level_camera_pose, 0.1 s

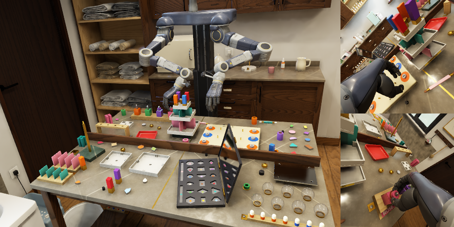R -58 664 1586, -6 100 0, -95 -6 -29, 16, tips 14 28 124, 24 59 126, 7 60 126, -10 43 56, -22 42 51. L 183 619 1431, -1 100 -3, 51 3 86, 26, tips 15 -26 124, 23 -67 126, 6 -68 126, -10 -40 66, -21 -39 59. Base. Camera 752, -4 40 91, 100 9 0
R486666647494600500405494471016t500500500i500500500m500500500r500500500l500500500 L546655608499600497551503586026t500500500i500500500m500500500r500500500l500500500 B500500500

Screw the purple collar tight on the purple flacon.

R486666647494600500405495470002t500503500i500498500m500499500r500499500 Lt500500501i500499500l501500500
